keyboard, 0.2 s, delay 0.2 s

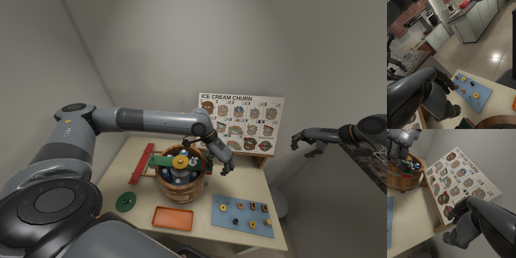R 439 418 329, -1 100 1, -52 -1 85, 30, tips 17 24 124, 26 70 124, 6 70 125, -13 40 67. L 97 470 282, -1 100 -1, -85 0 53, 36, tips 17 -20 123, 26 -73 124, 6 -73 125, -13 -40 66. Base. Camera 745, 0 67 74, 100 0 0

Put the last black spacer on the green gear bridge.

R> d4 f1 s1 L> d24 f28 s32 e10 x1
